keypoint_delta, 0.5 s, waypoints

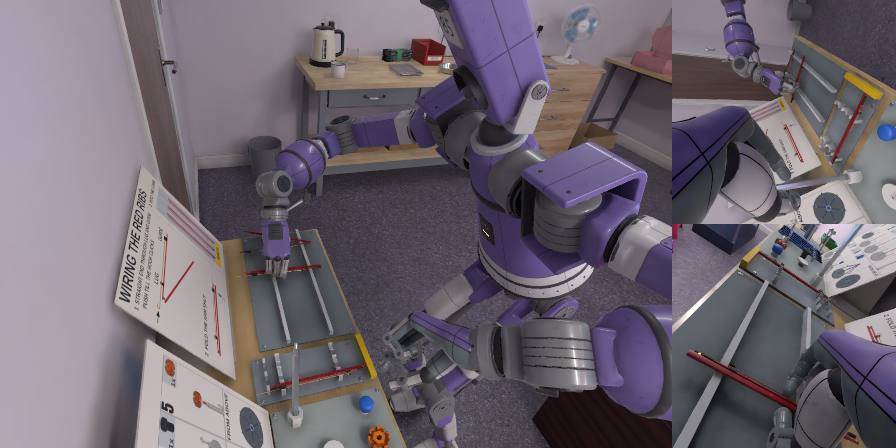R -91 702 724, 0 100 0, 12 0 -99, 6, tips 18 32 106, 18 62 108, 6 44 74, -10 40 66. L 110 498 319, -69 69 -21, 29 0 -96, 5, tips 15 -33 124, 15 -61 126, 6 -44 74, -10 -40 66. Base. Camera 710, 4 60 80, 100 -7 0

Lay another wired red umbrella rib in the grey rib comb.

R500500499498500494500500506t500505500i501495499m500500500r500500500 L500500500501500496499500504i500501500m500500499r500500499
